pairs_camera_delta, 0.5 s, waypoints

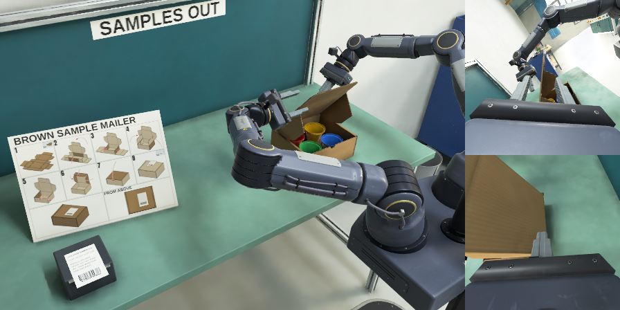R 318 -214 1581, -61 79 11, -53 -51 68, 0. L 205 -164 1331, 84 -30 44, 41 89 -17, 50. Base. Camera 923, 2 -81 -59

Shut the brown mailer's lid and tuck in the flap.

R: position x=+13 y=+21 z=-3 grip=+1 | L: position x=+35 y=-12 z=+16 rotation rx=+0.0 ry=+0.4 rz=+0.2 grip=-34 | base forward=+0 left=+0 turn_left=+0.0
